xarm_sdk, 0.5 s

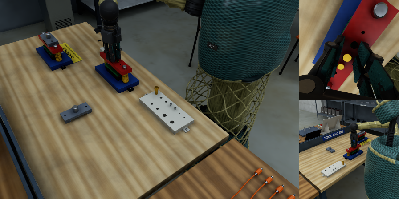R 575 -303 947, -1 -1 -100, -98 -18 1, 28. Base. Camera 1162 624 1632, -50 -56 -67, -75 66 1
arm.set_servo_cartesian([575.1, -303.2, 946.5, 179.5, -0.7, -79.5])
arm.set_gripper_position(209)
base.move(0.0, 0.0, 0.0)

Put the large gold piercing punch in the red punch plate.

arm.set_servo_cartesian([562.7, -230.6, 975.7, 179.8, -0.5, -75.4])
